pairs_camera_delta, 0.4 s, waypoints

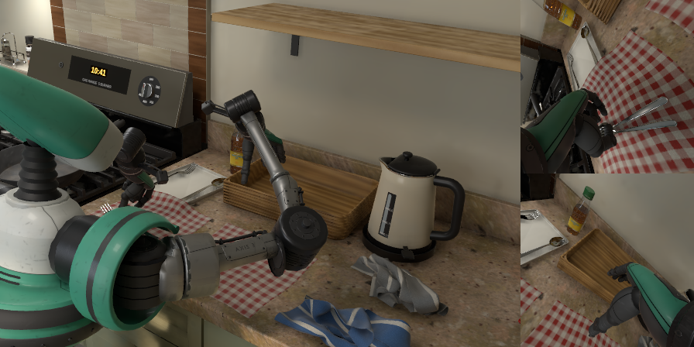R -9 -6 1357, -4 91 42, 48 -35 80, 96, tips 15 -12 123, 21 106 124, 4 106 125, -13 107 122, -28 104 102. L -329 94 1396, -46 83 31, -41 11 -91, 8, tips 17 -31 106, 18 -64 108, 6 -43 74, -10 -40 66, -22 -39 60. Base. Camera 1638, 4 -91 -42

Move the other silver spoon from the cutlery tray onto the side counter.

R: position x=+0 y=+0 z=+0 | L: position x=+17 y=-32 z=+0 rotation rx=-0.2 ry=+4.9 rz=+1.4 grip=+1 thumb thumb_x=+0 thumb_y=+1 thumb_z=+1 index index_x=+0 index_y=+0 index_z=+0 middle middle_x=-1 middle_y=+0 middle_z=+0 ring ring_x=+0 ring_y=+0 ring_z=+0 little little_x=+0 little_y=+0 little_z=-1 | base forward=+0 left=+0 turn_left=+0.0
